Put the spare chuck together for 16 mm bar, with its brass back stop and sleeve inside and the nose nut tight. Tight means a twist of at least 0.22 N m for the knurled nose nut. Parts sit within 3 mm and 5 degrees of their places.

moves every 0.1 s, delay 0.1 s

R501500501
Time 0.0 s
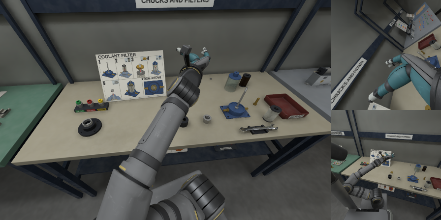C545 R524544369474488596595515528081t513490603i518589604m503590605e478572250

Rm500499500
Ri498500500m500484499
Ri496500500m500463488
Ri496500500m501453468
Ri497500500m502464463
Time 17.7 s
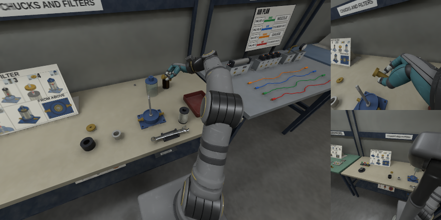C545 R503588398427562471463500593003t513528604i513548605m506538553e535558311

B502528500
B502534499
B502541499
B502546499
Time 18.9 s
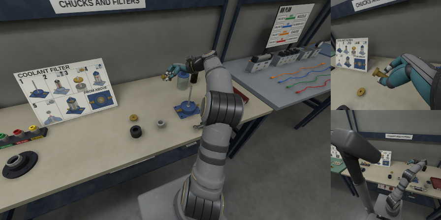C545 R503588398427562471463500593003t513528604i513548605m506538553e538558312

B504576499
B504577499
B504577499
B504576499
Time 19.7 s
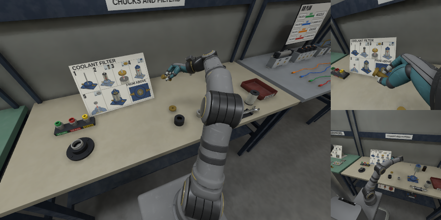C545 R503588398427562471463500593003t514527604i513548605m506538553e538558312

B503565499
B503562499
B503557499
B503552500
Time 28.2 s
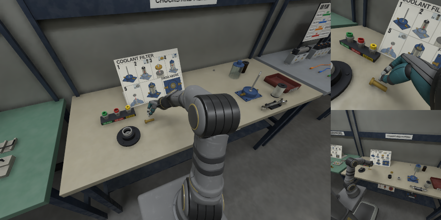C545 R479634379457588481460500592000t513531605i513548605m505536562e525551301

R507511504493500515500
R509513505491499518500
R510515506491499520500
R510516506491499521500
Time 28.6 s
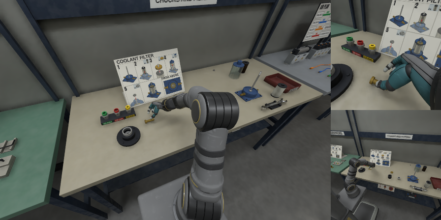C545 R481637380444579475459501591019t512517605i513562606m505536562e528554306

R509516506491500521500
R508516504491500519500
R506515503494500514500
R504514502
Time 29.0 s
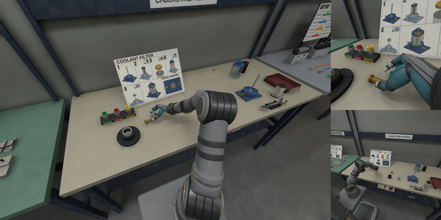C545 R483642381428561467459500591020t512517605i513562606m505536562e534561316

R502513501
R501513501499500501500
R500511500
R500509500
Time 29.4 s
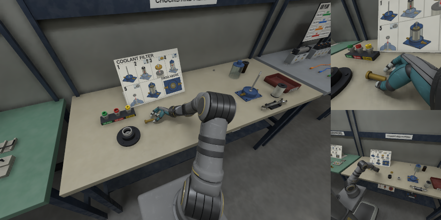C545 R484646382425557466459500591020t512517605i513562606m505536562e536566320

R500505500
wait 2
Rt499503500i500498500
Rt499507500i500494500
hold
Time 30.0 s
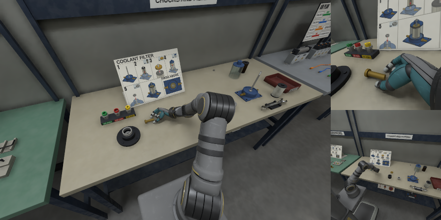C545 R484648382425557466459500591019t513517605i513561606m505536562e537567321

Rt499506500i500494500
Rt499506500i500494500
Rt499506500i500494500
Rt499506500i500493500
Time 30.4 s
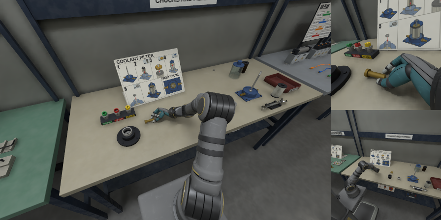C545 R484648382425557466459500591008t514525605i513554606m505536562e536567321

Rt499507499i500493499
Rt499503499
Rt500506498i501494498
Rt500511496i502490496m500500498
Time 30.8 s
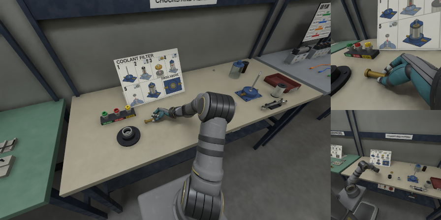C545 R484648382425557466459500591003t513528605i513551606m505536562e537567321

Rt500515495i502487495m500500497
Rt500511496i502490496
Rt500507498i501493498m500500497
Rt500506498i501494498m500500497
hold
Rm500500497
hold
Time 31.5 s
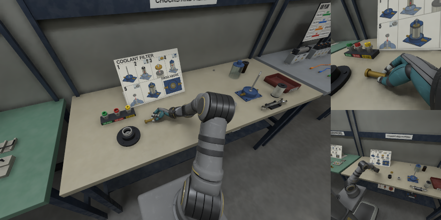C545 R484648382425557466459500591003t514528605i513550605m506537557e537567321

hold
R499496500503500493500
R497492499507500486500
R496488498509500480500
R494487497510500478500
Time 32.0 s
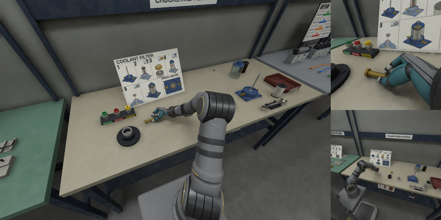C545 R483647382431565468459500591003t513528605i513550605m506537555e535565319

R494487497510500478500
R493487497510500478500
R493487497510500478500t500508498i501493498
R492487497511500478500t500507498
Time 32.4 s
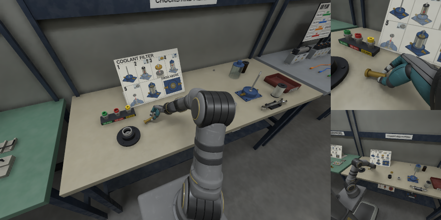C545 R482644381449583476459501591003t513528605i513550605m506537555e529557311

R491488496511500478500
R491488496511500477500
R490488495510500477500
R490488495510500478500t501508498i501492498
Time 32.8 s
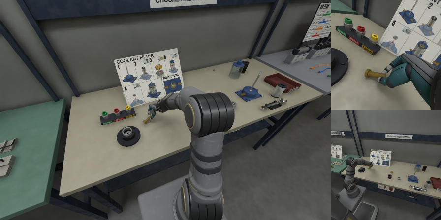C545 R480641380469594485459501591003t513528605i513550605m506537555e523552302

R489488495510500478500t501509497i501491497m500501499
R489488496510500478500t502511497i502490497m500501498
R488487496511500478500t501512496i502488496
R488487496511500478500t501513496i502487496
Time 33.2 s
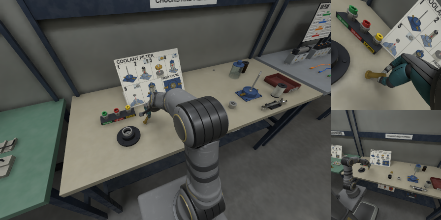C545 R477637379497600496459502591003t514529604i513550606m506538554e516550295

R488486495511500478500i502487495m500500499
R488486495511500477500
R488485495511500477500
R488485496511500477500
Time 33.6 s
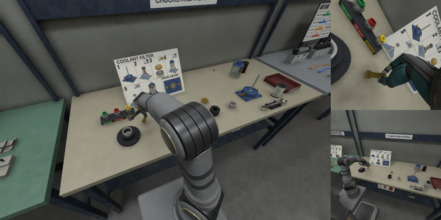C545 R474633377522597508459502591003t513528605i513549605m506538553e510550290

R488483496511500478500
R488484496510500479500
R492487497508500484500
hold
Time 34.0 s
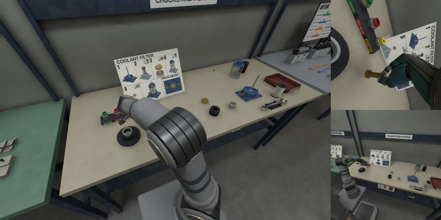C545 R470628376544588518460502591003t513528605i513549605m506538553e504551287

hold
hold
hold
R494495493
R488490485501500500500
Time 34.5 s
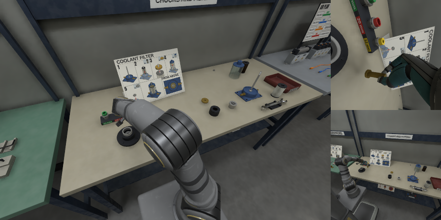C545 R470626376549585521460501592003t513528605i513549605m506538553e502551287

R480485476501500499500
R476483470502500498500
R474484467502500498500
R473487465502500498500
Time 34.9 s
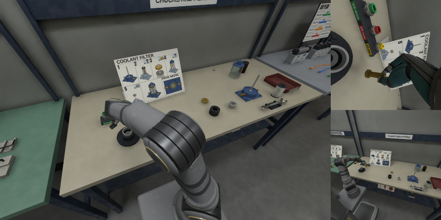C545 R465623370550584522460501591003t513528605i513549605m506538553e503550284

R473492465
R474498467502500498500
R479507474
R485516482
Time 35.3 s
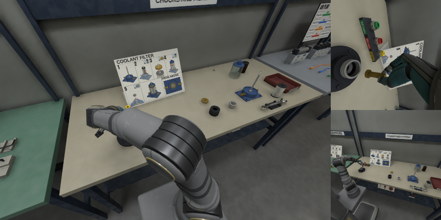C545 R455619359552582524459499591003t513528605i513549605m506538553e503550281

R492523490
R497527496
R500526499
R501524500
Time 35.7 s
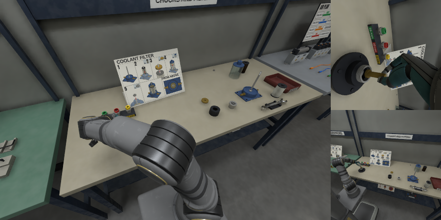C545 R451626354552582524460499591003t513528605i513549605m506538553e499552281

R501519501
R501515501
R501511501
R501508500
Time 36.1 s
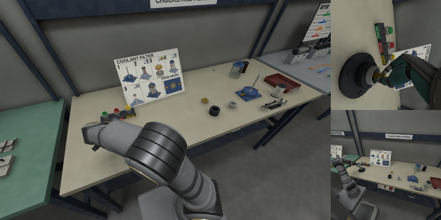C545 R451632354552582524460499591003t513528605i513549605m506538553e495553281

hold
Rt502513496i502488496
hold
R500500501
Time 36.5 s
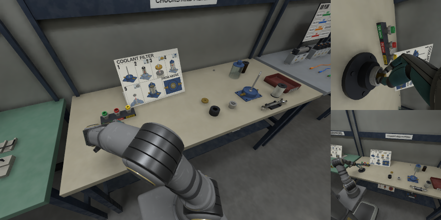C545 R451635354552582524460499591003t513528605i513549605m506538553e494554281

hold
hold
Rt501507498i501493498
Rt501500500i500499500
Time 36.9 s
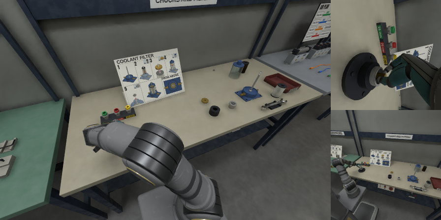C545 R451635354552582524460499591003t514529605i513550606m506538553e494554281

Rt500499500i500501500
Rt500498500i500502500
Rt500498500i500502500
Rt500498500i499503500
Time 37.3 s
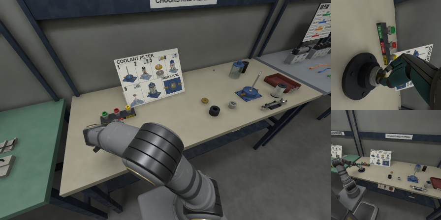C545 R451635354552582524460499591006t513527605i513552606m506538553e494554281

Rt500493500i500508500m500500502
Rt500488500i500512500m500499506
Rt500484500i500516500m500500505
Rt500477499i500522499m500500505
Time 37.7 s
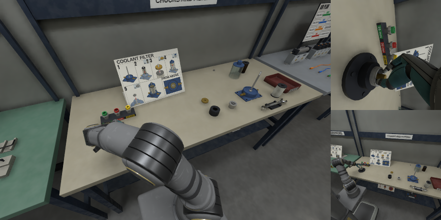C545 R451635354552582524460499591012t513522605i513557605m506537555e494554281

Rt500472498i500518499m500500504
Rt500485499i500510499
Rt500496500i500503500m500500502
Rt500502501
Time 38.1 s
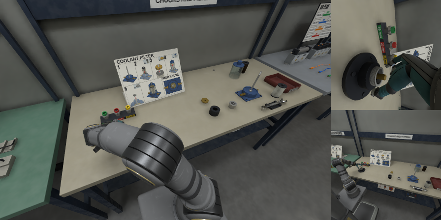C545 R451635354552582524460499591048t513497604i513579605m506537561e494554281

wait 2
R501499501t500501500
hold
R501494501
R501486501
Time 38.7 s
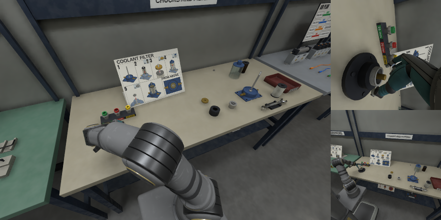C545 R451635354552582524460499591046t513499604i513579605m506537562e494554281

R503475502500501501500
R506466506
R514466515498504504500
R525472528497509510500
